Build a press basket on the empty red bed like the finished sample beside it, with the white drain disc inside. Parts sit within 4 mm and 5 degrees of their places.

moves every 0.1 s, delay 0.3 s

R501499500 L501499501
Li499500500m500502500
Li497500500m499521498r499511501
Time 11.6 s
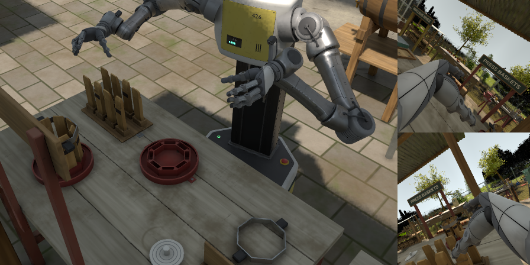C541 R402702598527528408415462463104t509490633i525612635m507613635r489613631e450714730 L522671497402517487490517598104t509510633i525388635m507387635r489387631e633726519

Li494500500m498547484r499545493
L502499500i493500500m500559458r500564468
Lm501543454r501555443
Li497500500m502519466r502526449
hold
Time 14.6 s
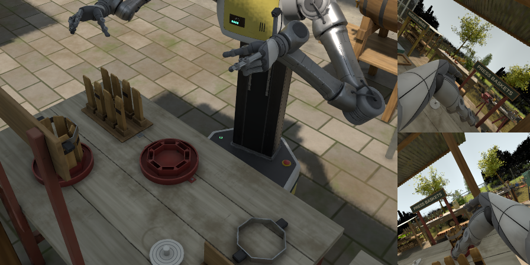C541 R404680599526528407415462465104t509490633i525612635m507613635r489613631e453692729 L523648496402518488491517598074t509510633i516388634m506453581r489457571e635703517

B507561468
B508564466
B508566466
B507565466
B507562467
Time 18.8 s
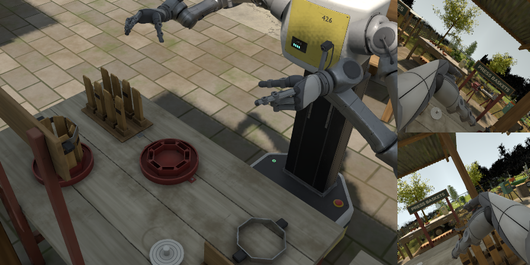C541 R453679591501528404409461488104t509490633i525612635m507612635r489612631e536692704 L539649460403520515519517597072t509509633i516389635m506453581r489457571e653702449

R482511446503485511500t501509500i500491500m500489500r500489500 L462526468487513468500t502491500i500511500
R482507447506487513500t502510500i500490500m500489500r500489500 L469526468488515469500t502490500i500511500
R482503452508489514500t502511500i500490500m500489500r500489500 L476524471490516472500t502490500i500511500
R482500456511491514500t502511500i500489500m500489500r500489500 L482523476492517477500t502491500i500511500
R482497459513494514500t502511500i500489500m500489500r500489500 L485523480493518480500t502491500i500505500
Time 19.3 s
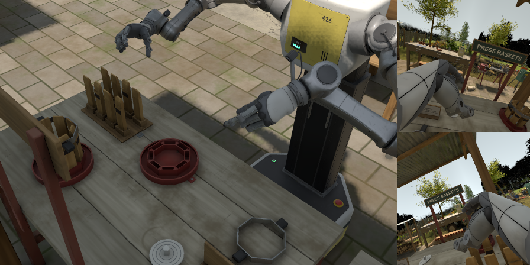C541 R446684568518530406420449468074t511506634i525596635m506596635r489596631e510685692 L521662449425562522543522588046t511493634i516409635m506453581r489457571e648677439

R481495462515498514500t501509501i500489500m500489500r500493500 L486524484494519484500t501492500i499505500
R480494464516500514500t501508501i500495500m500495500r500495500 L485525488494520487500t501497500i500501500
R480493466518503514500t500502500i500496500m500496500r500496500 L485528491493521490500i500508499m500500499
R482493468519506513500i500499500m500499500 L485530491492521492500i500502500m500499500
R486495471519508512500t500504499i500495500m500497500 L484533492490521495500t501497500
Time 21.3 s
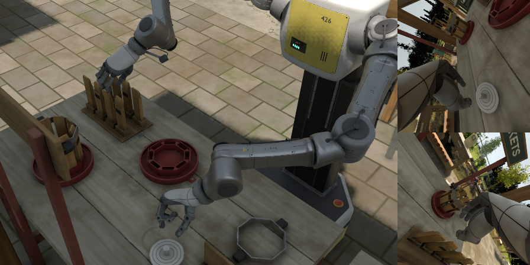C541 R431699539462589526432492427032t515527634i525574636m506575635r489575631e470630631 L482731418473588461586504450020t514475634i517424635m507453580r489457571e599677450

hold
L502499501
hold
hold
R502498500 L502498501
R503498501 L503498502
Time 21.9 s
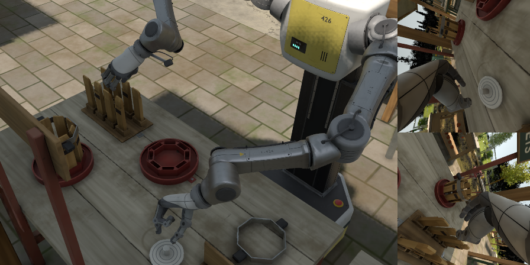C541 R433700544461584538430500429032t515526634i525575636m506575635r489575631e470629628 L480734416468582453582500443020t514475634i517424635m507453580r489457571e598678452

hold
hold
hold
L501510500500500501500e495503505
L501521501
L501529501
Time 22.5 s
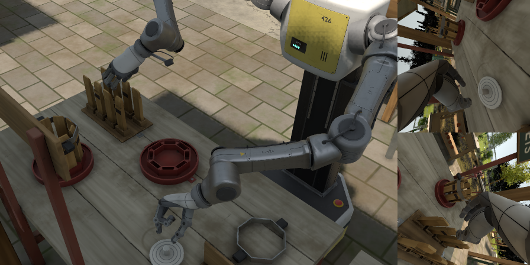C541 R433700544461584538430500429032t515526634i525575636m506575635r489575631e470629628 L481734416468582453582500443020t514475634i517424635m507453580r489457571e599678451

L501531501
L501527500499499501500
L501520501
L502510501
L502501501
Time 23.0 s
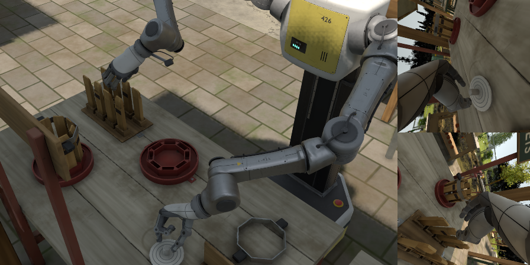C541 R433700544461584538430500429032t515526634i525575636m506575635r489575631e470629628 L480745416467582453582500443020t514475634i517424635m507453580r489457571e596683455

hold
hold
hold
hold
hold
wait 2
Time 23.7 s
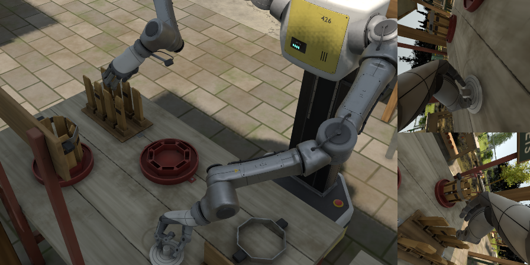C541 R433700544461584538430500429032t515526634i525575636m506575635r489575631e470629628 L480751416467582452583500444020t514475634i517424635m507453580r489457571e594686457

Lt501496500i500503500
Lt501495500i500504500
Li500505500
Lt501496500i500505500
Lt501497500i500505500
Lt501497500i500505500
Lt500497500i500505500
Lt500497500i500505500
Lt500497500i500505500
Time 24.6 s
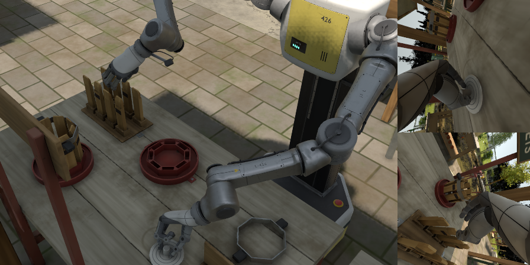C541 R433700544461584538430500429032t515526634i525575636m506575635r489575631e470629628 L480751416467582452583500444011t515468634i517430636m507453580r489457571e594686457

Lt500501500i500502500
Lt501492498i502509497m500500498r500500499
Lt502483494i503516493m500500496r500500497
L502498502t502477492i504521491
Lt502477492i503519492m500500497r500500497
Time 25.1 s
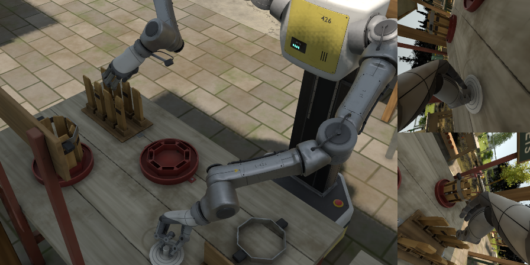C541 R433700544461584538430500429032t515526634i525575636m506575635r489575631e470629628 L480751416467582452583500444006t516467634i517435636m507453580r489457571e594686457

Lt502478492i503520492m500500497r500500497
L503498501t502478492m500500497r500500497
Lt502478492m500500497r500500497
Lt502478493m500500497r500499497
Lt502479493m500500497r500499497
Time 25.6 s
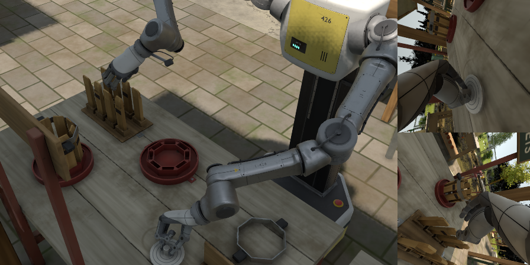C541 R433700544461584538430500429032t515526634i525575636m506575635r489575631e470629628 L480751416467582452583500444004t516465634i518438635m507452576r489457567e594686457

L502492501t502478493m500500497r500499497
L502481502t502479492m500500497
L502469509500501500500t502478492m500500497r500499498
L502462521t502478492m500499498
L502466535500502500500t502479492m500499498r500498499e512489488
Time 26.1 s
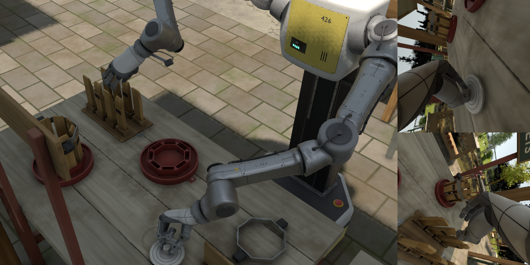C541 R433700544461584538430500429032t515526634i525575636m506575635r489575631e470629628 L480749416467582452583500444004t516465634i518437635m507452571r489456562e595686457

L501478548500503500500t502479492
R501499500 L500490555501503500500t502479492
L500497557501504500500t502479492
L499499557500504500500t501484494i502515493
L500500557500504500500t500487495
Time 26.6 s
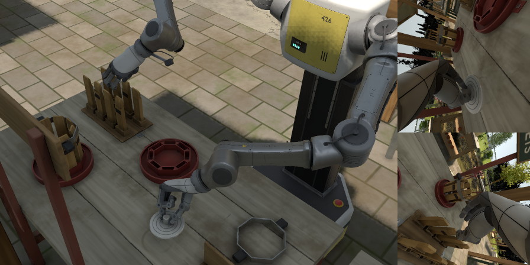C541 R433700544461584538430500429032t515526634i525575636m506575635r489575631e470629628 L480734433466581453581500441004t516464634i518437635m507451567r489453560e602681451

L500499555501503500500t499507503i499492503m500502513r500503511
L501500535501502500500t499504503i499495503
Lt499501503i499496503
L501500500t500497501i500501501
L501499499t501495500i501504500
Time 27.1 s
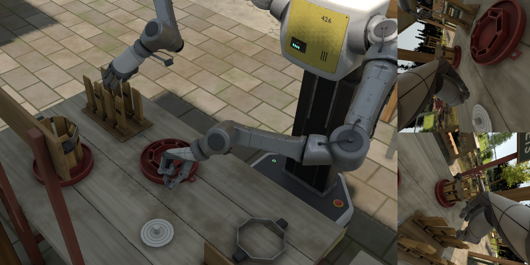C541 R433700544462584538430500429032t515526634i525575636m506575635r489575631e470629628 L478734462463582456577500436000t517459633i518443634m507453574r489456566e602689454

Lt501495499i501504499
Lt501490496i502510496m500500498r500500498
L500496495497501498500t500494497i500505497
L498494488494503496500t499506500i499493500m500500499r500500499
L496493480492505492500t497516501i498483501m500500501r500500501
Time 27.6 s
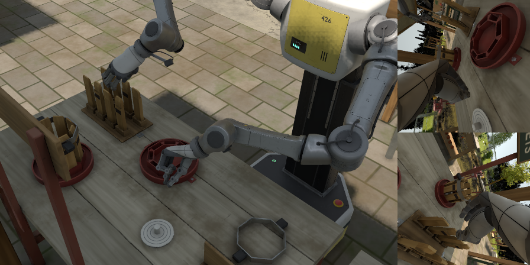C541 R433700544461584538430500429032t515526634i525575636m506575635r489575631e470629628 L478734463463582456577500436000t517457634i518443635m507453580r489456571e602690455

L495494474492507489500t497518501i498482501m500500502r500500502
L494495467496507491500
L493496461503505496500
L493499460507503503500i500498500
L495503464508501509500
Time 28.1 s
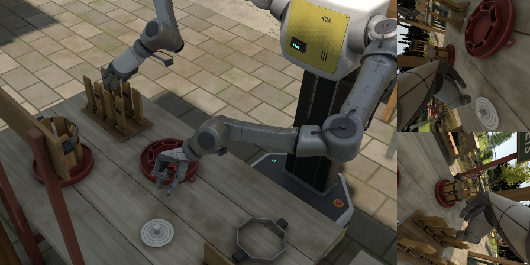C541 R433700544461584538430500429032t515526634i525575636m506575635r489575631e470629628 L476732453469581450570483430014t515471635i516428635m507453580r489456571e596679454

L498505472507500510500
L500503481504499508500
L500500491501500505500
L502500498500500502500
hold
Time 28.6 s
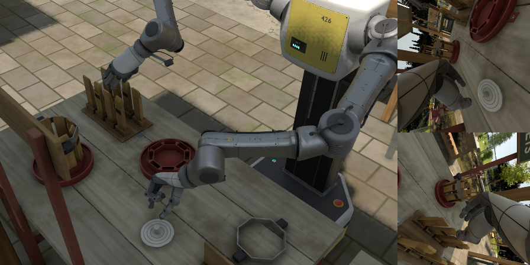C541 R433700544461584538430500429032t515526634i525575636m506575635r489575631e470629628 L472733435460583461568498427020t514474634i516424635m507453580r489456572e592676455

L502499500
hold
hold
L502507501
L502518501
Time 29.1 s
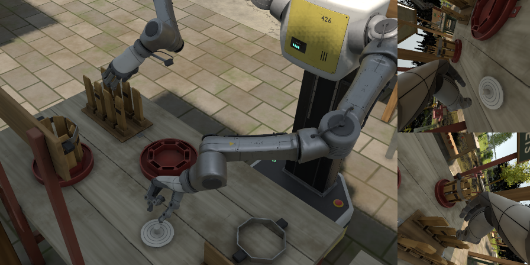C541 R433700544461584538430500429032t515526634i525575636m506575635r489575631e470629628 L472734433458582461568500427020t514474634i516424635m507453580r489456572e593678455

L502527501
L502531501
L502529501
L502522501
L502512501
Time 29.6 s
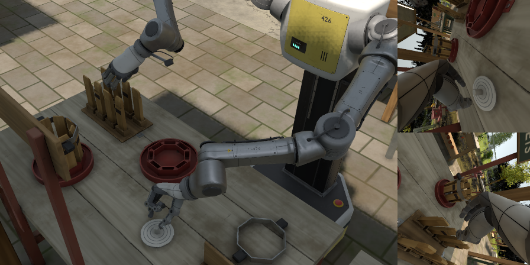C541 R433700544461584538430500429032t515526634i525575636m506575635r489575631e470629628 L472742433458582461568500427020t514474634i516424635m507453580r489456572e591681457

hold
hold
hold
hold
Lt501496500i500503500
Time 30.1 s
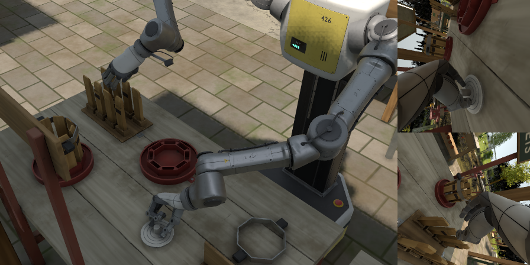C541 R433700544461584538430500429032t515526634i525575636m506575635r489575631e470629628 L472751433458582461568500427020t514474634i516424635m507453580r489456572e589686462

Lt501494500i500505500
Lt501494500i500505500
Lt501495500i500505500
Lt501496500i500505500
Lt501496500i500505500
Lt501495500i501506500
Lt501495500i501506500
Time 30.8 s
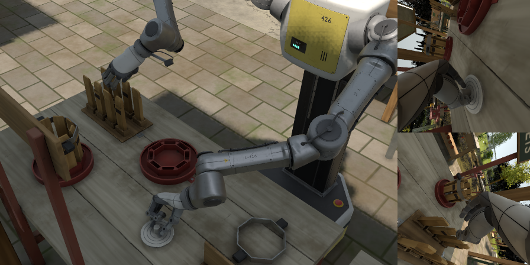C541 R433700544461584538430500429032t515526634i525575636m506575635r489575631e470629628 L472751433458582461568500427011t515468634i516429636m507453580r489456572e589686462

Lt500497499i500503499
Lt501489496i502511496m500500498r500500498
Lt502481492i503519492m500500496r500500497
Lt502477491i504522491r500500497
Lt502478492m500500496r500500497
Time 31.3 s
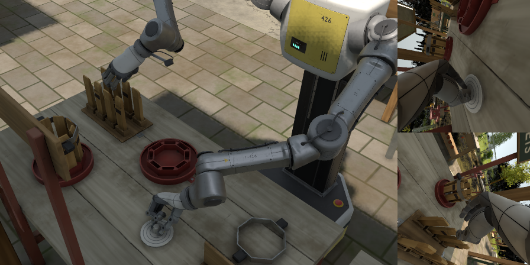C541 R433700544461584538430500429032t515526634i525575636m506575635r489575631e470629628 L472751433458582461568500427005t516465635i517434636m507453580r489456572e589686462

Lt502478492m500500497r500500497
Lt502478492m500500497r500500497
Lt502478492m500500497r500500497
Lt502478492m500500497r500499497
Lt502478492m500500497r500499497
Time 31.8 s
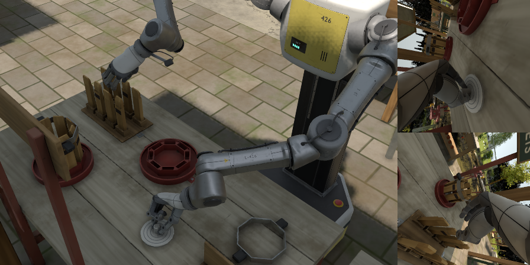C541 R433700544461584538430500429032t515526634i525575636m506575635r489575631e470629628 L472751433458582461568500427003t516464634i518436635m507453575r489456567e589686462

Lt503478492m500500497r500499497
Lt503478492m500500497
L503499500t503478492m500499497r500499498
Lt503478492
Lt503478492m500499499r500498499
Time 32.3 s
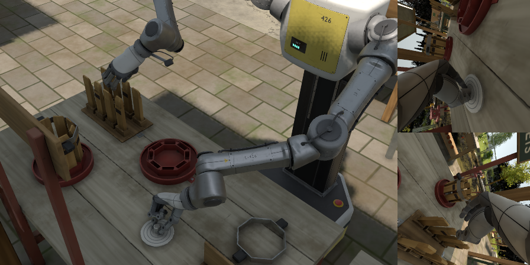C541 R433700544461584538430500429032t515526634i525575636m506575635r489575631e470629628 L472751433458582461568500427003t516463634i518436635m507453570r489455562e589686462

Lt503478492
L502498501t503478492
L502491502t503478492
L502480503t503478492
L503469509t503478492e507485487
L504462519t503478492
L505467533
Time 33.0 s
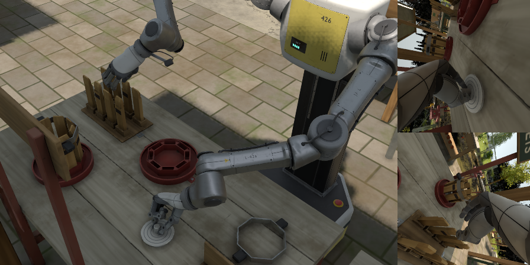C541 R433700544461584538430500429032t515526634i525575636m506575635r489575631e470629628 L472750433458582461568500427003t516463634i518436635m507452568r489453560e589686461

L505478546
L505490552
L505496554
L505499554
L506500554
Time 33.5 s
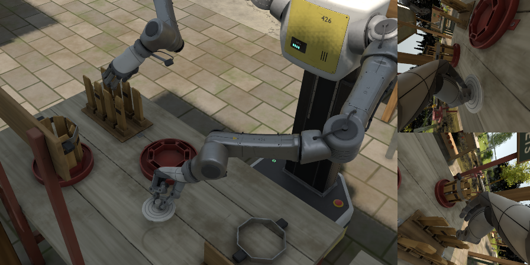C541 R433700544461584538430500429032t515526634i525575636m506575635r489575631e470629628 L473735447458582460568500427003t516463634i518436635m507452568r489453560e597680453

L506499555
L505499554
L505500553
L505500551
L505502546
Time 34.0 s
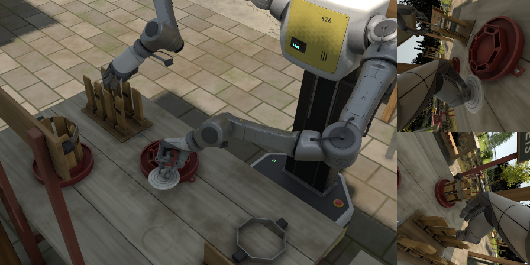C541 R433700544462584538430500429032t515526634i525575636m506575635r489575631e470629628 L475734476458582460568500427003t516463634i518436635m507452568r489453560e598690457

L504504539
L503507528
L503509519
L502507509
hold
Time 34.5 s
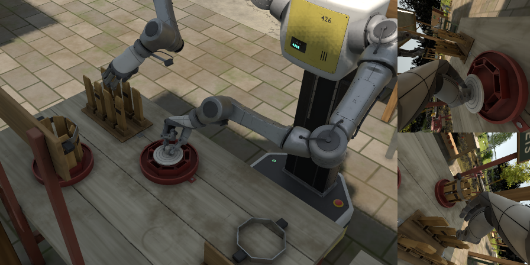C541 R433700544462584538430500429032t515526634i525575636m506575635r489575631e470629628 L477735501458582461568500427003t516463634i518436635m507452568r489453560e593699466

hold
L502499500
hold
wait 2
L501499499
hold
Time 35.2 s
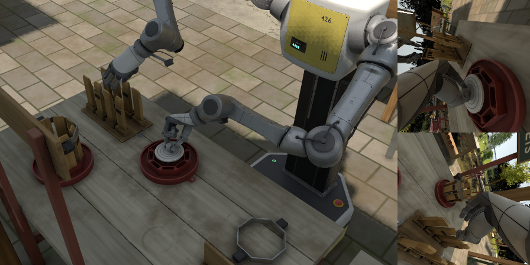C541 R433700544461584538430500429032t515526634i525575636m506575635r489575631e470629628 L477739507458582461568500427003t516463634i518436635m507452568r489453560e592702469

hold
L501499500
L501501499
L501502499501500501500
L501504499502500502500
L501504499
L501504500t505477492
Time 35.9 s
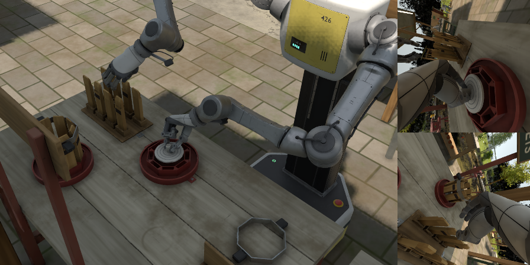C541 R433700544461584538430500429032t515526634i525575636m506575635r489575631e470629628 L477739506458582461568500427003t516463634i518436635m507452568r489453560e592702469

L501504500
L501505500
L501505500
L502504500
L502504500t506478492
